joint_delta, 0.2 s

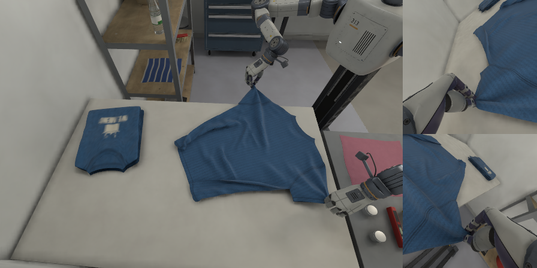R joints 70 52 -84 124 37 -84 85, 506 -186 867, 0 0 -100, 98 -18 0, 1, tips 16 36 124, 22 53 126, 6 53 126, -12 47 122, -27 49 110. L joints 53 63 -51 77 76 -54 -4, 630 462 866, 0 0 -100, -98 19 0, 0, tips 15 -40 126, 22 -52 126, 6 -51 127, -13 -47 121, -27 -49 109. Torso joints 650. Base. Camera 1121 407 1641, -24 -48 -84, -88 48 -2

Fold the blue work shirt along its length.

R492511497515492498505499t505540477i496475488m498488493r500500500l500500500 L494503504487512506480500t506453474i496527486m499516491r500499500l500500500 B500500500
